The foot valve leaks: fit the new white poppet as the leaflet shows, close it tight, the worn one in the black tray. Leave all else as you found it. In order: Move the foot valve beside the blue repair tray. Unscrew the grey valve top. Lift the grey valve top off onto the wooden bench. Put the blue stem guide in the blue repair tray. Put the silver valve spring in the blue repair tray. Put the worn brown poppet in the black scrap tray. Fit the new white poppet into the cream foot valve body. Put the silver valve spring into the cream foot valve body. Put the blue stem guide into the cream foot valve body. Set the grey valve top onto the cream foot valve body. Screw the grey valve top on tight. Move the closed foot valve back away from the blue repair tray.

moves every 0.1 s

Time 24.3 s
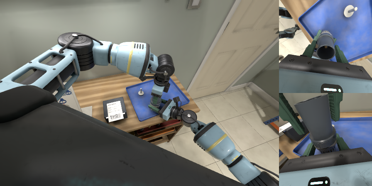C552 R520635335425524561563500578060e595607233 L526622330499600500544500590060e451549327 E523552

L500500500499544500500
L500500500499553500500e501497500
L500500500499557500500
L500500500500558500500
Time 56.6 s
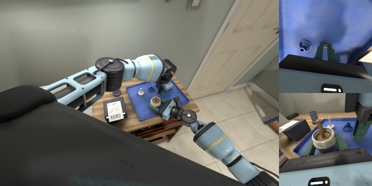C552 R521636335425524561563500578060e595607233 L537644354499600500553501415015e474565317 E523552

hold
hold
hold
L500495500
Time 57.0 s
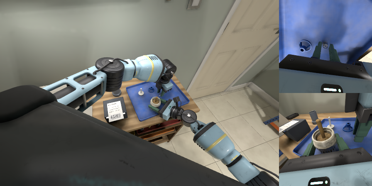C552 R521636335425524561563500578060e595607233 L537644354499600500553501415025e474565317 E523552

L500487500
L497477495
L494468486e475476515
L490463478
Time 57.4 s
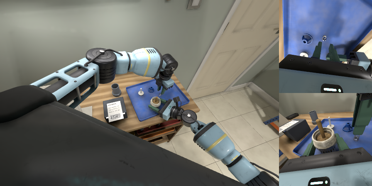C552 R521636335425524561563500578060e595607233 L536633350499600501553501415025e468559321 E523552

L487463473
L485463470
L484465468
L485475468500500500503
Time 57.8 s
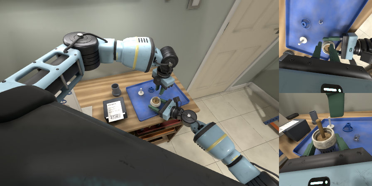C552 R520635335425524561563500578060e595607233 L529618338500600501553501415025e455548326 E523552

L486492469
L490509477
L495519490
L498521498499500501500
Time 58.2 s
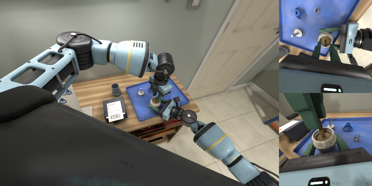C552 R520636335425524561563500578060e595607233 L525622330499600501553501415028e450548327 E523552

L500518500
L501510500
L500504500
hold
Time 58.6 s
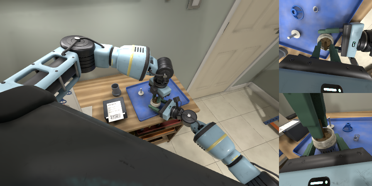C552 R521635335425524561563500578060e595607233 L526626330499600501553501415028e451551326 E523552

L500501500500500500479
hold
L500500500
hold
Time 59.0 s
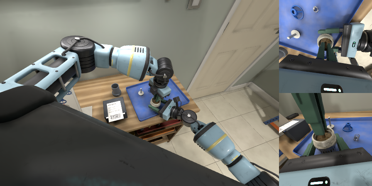C552 R520635335425524561563500578060e595607233 L526626330499600500553501415008e451551326 E523552

hold
hold
L500491500
L499482500
L496473501
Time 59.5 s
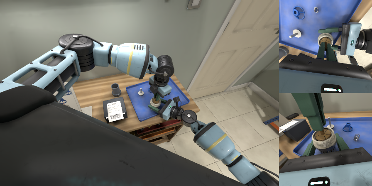C552 R520635335425524561563500578060e595607233 L525622330499600501553501415008e450549327 E523552

L488470503
L472479507500500501500e474484502
L456493511499500502500
L448500513499500503500
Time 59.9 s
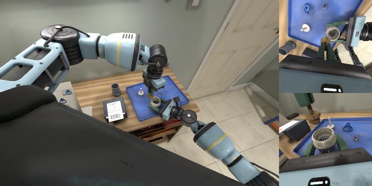C552 R520636335425524561563500578060e595607233 L514614333498600501553502415008e439544328 E523552

L447500514
L449500513500500502500
L448500513500500503500
L449500513500500503500e460496490
